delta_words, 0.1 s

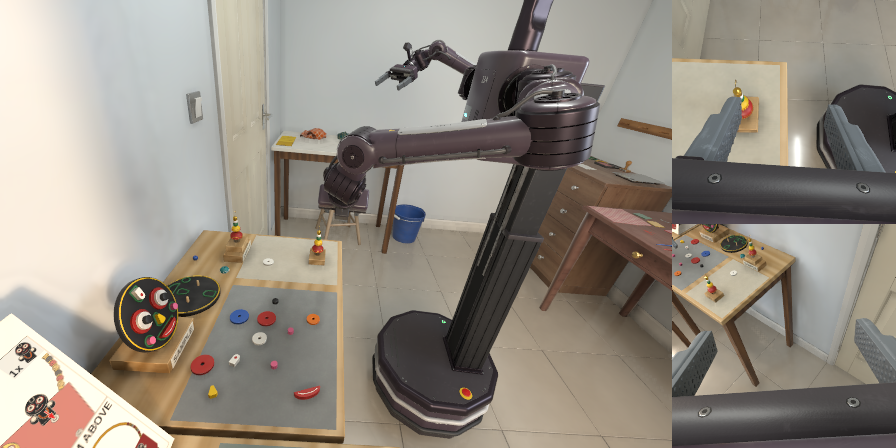R 224 78 1386, -68 47 -56, -64 -2 76, 110. L 47 345 719, 5 65 76, 100 0 -7, 66. Base. Camera 566, 4 47 88, 100 -9 0

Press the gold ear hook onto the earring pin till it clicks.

done
